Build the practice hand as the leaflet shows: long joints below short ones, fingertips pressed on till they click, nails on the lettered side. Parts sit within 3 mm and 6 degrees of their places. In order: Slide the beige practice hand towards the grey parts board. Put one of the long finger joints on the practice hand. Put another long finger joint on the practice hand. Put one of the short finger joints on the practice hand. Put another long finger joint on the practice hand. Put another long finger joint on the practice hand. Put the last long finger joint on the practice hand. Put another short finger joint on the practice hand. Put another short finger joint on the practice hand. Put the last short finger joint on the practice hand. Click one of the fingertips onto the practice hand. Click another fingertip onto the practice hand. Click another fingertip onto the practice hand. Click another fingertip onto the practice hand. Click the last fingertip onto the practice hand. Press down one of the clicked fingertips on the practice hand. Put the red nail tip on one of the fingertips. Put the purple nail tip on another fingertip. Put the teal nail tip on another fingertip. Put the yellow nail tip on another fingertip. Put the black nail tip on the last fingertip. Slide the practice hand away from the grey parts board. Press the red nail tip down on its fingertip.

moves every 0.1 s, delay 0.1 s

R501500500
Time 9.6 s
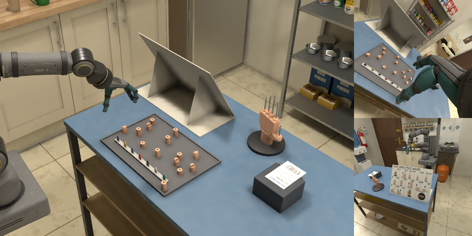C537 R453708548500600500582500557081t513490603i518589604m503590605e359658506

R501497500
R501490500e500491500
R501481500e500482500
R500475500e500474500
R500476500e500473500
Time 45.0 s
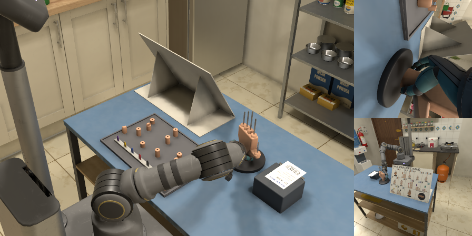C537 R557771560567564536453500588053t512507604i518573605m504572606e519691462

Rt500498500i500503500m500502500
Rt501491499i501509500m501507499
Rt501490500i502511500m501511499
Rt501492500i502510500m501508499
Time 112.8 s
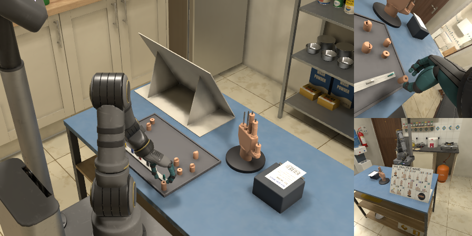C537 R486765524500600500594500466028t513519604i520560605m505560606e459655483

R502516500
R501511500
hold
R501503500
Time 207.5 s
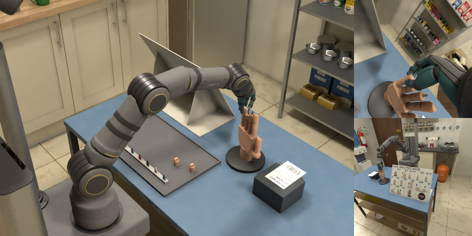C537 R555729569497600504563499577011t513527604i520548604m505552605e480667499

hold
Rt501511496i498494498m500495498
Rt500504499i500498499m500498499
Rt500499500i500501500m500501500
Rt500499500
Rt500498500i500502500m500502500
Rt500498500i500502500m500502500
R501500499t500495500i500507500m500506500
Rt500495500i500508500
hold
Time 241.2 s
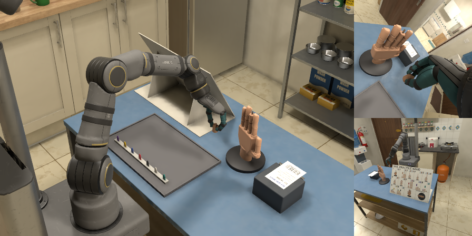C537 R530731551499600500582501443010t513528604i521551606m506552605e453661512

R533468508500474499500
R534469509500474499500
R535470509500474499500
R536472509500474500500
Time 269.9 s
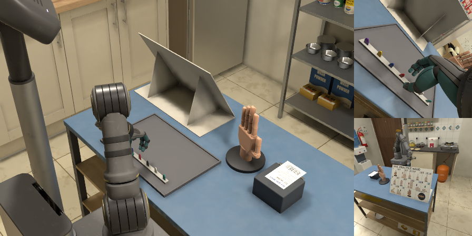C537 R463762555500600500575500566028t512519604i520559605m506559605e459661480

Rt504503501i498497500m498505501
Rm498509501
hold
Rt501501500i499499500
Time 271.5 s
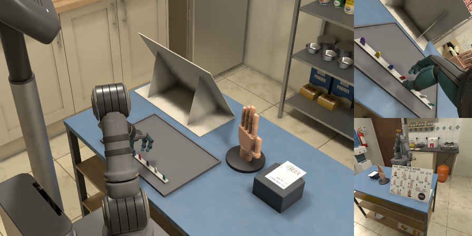C537 R465766557500600500577500564028t516521605i518557605m504568606e458663484

R501510500
R501506500
hold
hold
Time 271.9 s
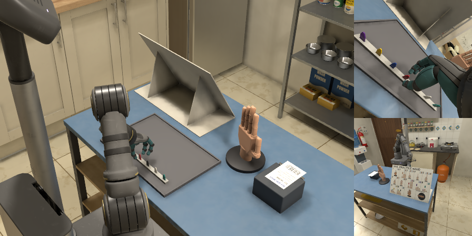C537 R466769558500600500576500564028t516521605i518557605m504568606e457665486

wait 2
Rt500503500i501498500
Rt501505499i501496499
hold
Rt501505499i500497499
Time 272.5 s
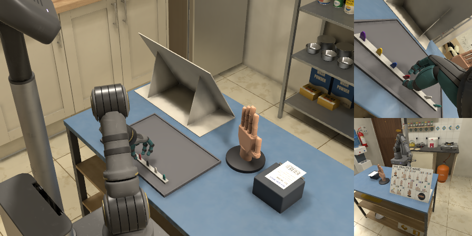C537 R466770558500600500576500564025t516524605i518555605m504568606e457665486

Rt500504500i500497499
Rt500504500i500497499
Rt500504500i500497499
Rt501504499i500497499
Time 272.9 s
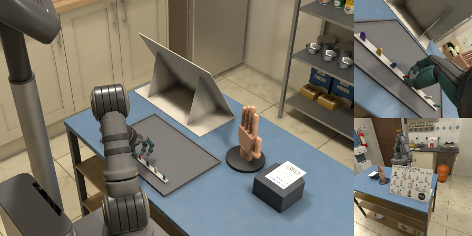C537 R466770558500600500576500564018t517529604i519551604m504568606e457665486

Rt501504499
Rt501504499i500498500
Ri499498500
Rt500503500
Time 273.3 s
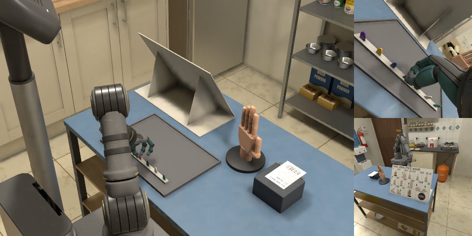C537 R466770558500600500576500564012t518533603i519548603m504568606e457665486

Rt500503500i499497499
Rt501504499i500497499
R501499499t501505499
R501495499
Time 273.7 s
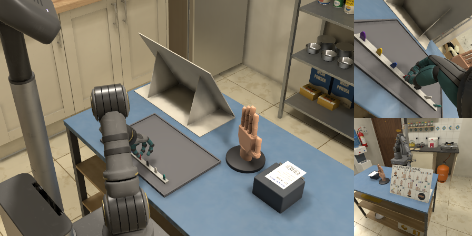C537 R466770558500600500576500564010t518535604i518547603m504568606e457665486

R501489500
R501479500t501505499
R501471500
R504468498
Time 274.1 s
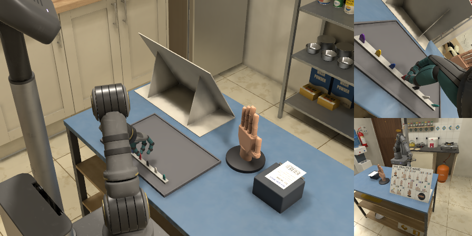C537 R466767558500600500577500564009t518536604i518547603m504568606e458664485

R508468497500501500500
R519470493500502500500
R531471489500503500500
R545472484500504500500
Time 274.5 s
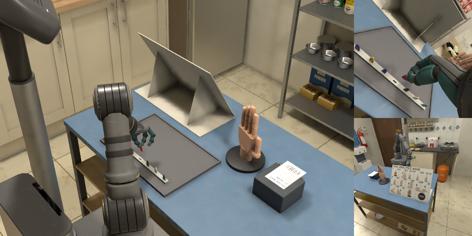C537 R468757557500600501577500564009t518536604i518548603m504568606e461659479

R555473480500505500500
R562474477499505500500
R565475476499505500500
R567476475500505500500
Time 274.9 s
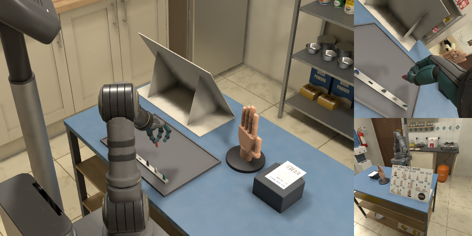C537 R483749552500600501580500560009t518536604i518548603m504568606e466655471

R567477475500506500500
R567478475500506500500
R567479476500506500500
R568479477500505500500
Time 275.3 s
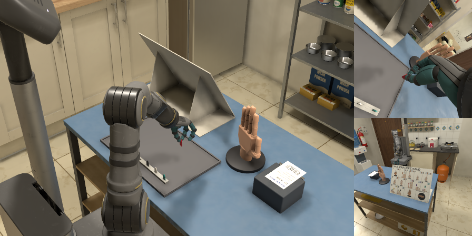C537 R504741544500600500583500555009t518536604i518548603m504568606e470652463

R569480478500505500500
R569480479500505499500
R570480480500506499500
R571481484500506499500
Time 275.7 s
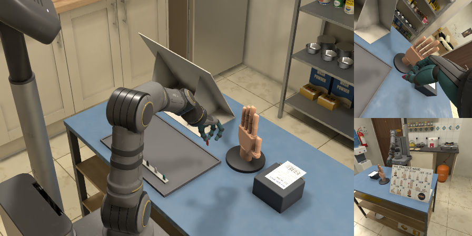C537 R525735537500600500586500551009t518536604i518548603m504568606e473651459

R571482488500506500500
R570485495500505500500
R567488504500505500500
R558493515500504499500
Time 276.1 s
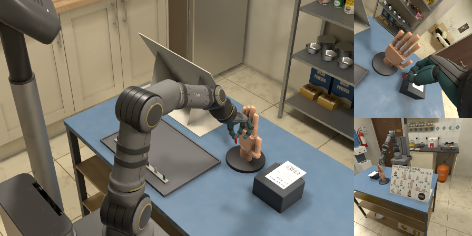C537 R547730533500600500589500545009t518536604i518548603m504568606e478653463

R548498525500504499500
R534503531
R522505532501503499500
R511507525
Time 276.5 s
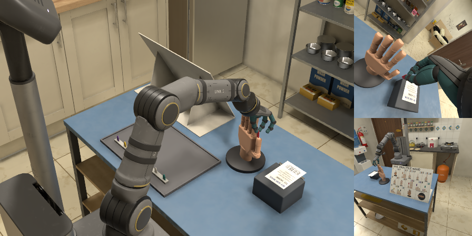C537 R563728539500600500591500541009t518536604i518548603m504568606e488659472

R505507517
R502505508500501500500
hold
R501501501
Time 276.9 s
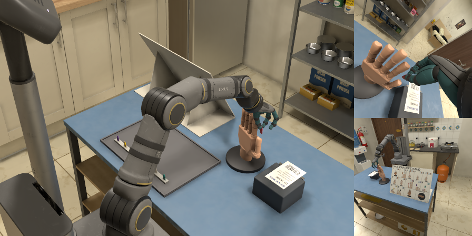C537 R566730546500600500592500539009t518536604i518548603m504568606e491663478

hold
hold
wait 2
R500503496499498501500
R501507494498497502500
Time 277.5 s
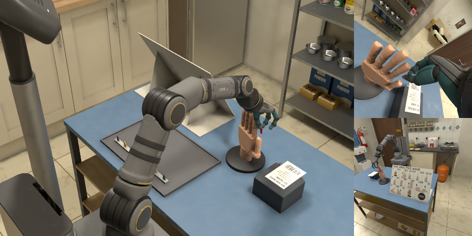C537 R566731546500600500592500539009t518536604i518548603m504568606e491664478

R501509494
R500509497499498502500
R499507498
R499505498
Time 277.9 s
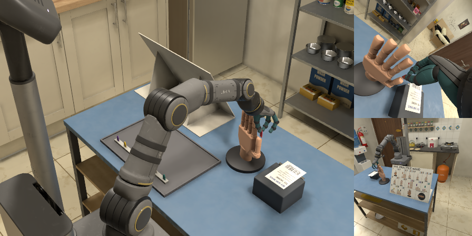C537 R566733545498600498591502542009t518536604i518548603m504568606e492664478

R499504498
R500503499
R500503499
R500504500
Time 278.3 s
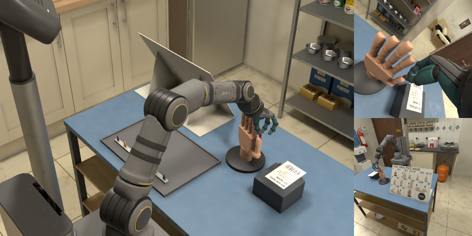C537 R565735545498600498591503542009t518536604i518548603m504568606e492664478

R501505500
R501506500
R501505500
R501505499
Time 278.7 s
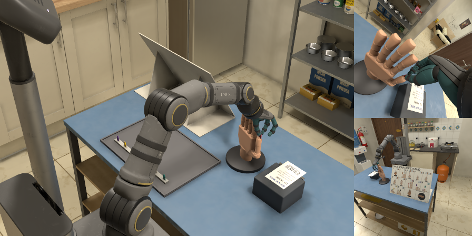C537 R565736545498600498591503542009t518536604i518548603m504568606e492664478

hold
hold
hold
hold
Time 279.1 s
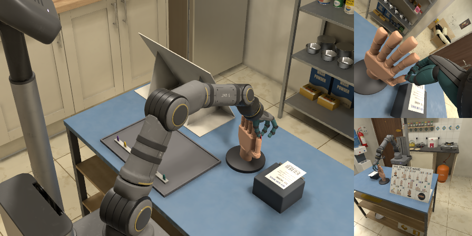C537 R566737545498600498591503542009t518536604i518548603m504568606e492665479

hold
hold
R500500500
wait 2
Rt501497500i499502500
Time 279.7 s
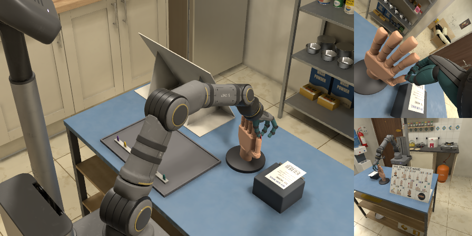C537 R565737545498600498591503542009t518536604i518548603m504568606e492665479

Rt502498500
Rt503498500
Rt502497500i500502500
Rt499498500
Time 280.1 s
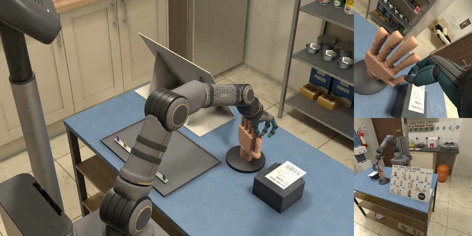C537 R565738545498600498591503542012t520535604i517550603m504568606e492665479

Rt497499500i500502501
Rt497498500i500503501
Ri500503501
Ri500503501
Rt499498500i500503501
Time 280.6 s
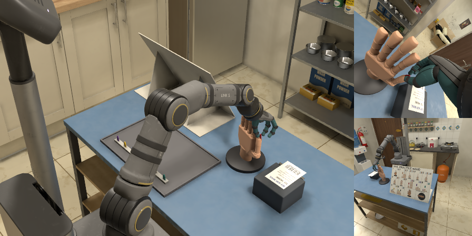C537 R565738545498600498591503542017t518531604i517554604m504568606e492665479

Rt499498500
Rt499498500
Rt499497500
Rt499497500
Rt500497500
R500495499t500496501
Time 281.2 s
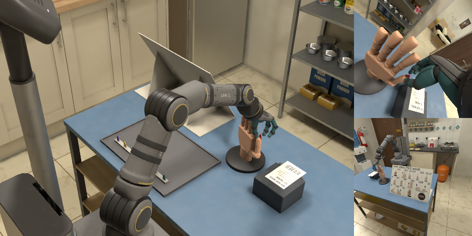C537 R565738545498600498591503542022t517527604i517556605m504568606e492665479

R500490499t500496501
R499484495t499496501
R497479490500499500500t499497500
R490475481
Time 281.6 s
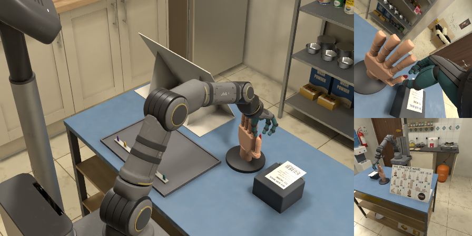C537 R565734544498600498591503542026t516523605i517556605m504568606e492664478

R482472474500498500500
R469474473500497500500
R457480477500497500500
R444489487500497500500
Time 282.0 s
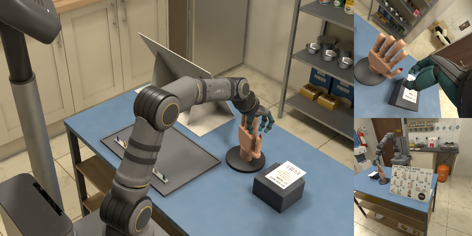C537 R559726537498600499590502544027t516522605i517556605m504568606e487658470

R435499497500496500500
R430507508500496500500
R429514515500496500500
R430518520500496500500
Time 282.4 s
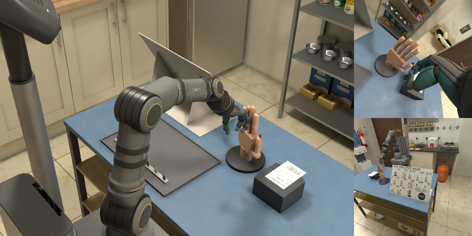C537 R539726536499600499588501548028t516522605i517556605m504568606e477652461

R432521523500496500500
R433523526500496501500
R434524528500496501500
R434524529500496500500
